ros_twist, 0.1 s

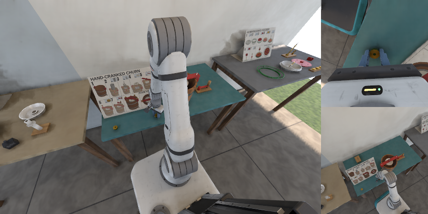R 422 -55 754, -1 1 -100, 87 50 0, 29. Base. Camera -7 117 1413, 57 -27 -77, -43 -90 0

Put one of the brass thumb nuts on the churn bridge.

twist: {linear: {x: 0.001, y: 0.001, z: 0.067}, angular: {x: 0.00, y: 0.00, z: 0.00}}
gripper: {position: 0.000}
cmd_vel: {linear: {x: 0.000, y: 0.000}, angular: {z: 0.00}}
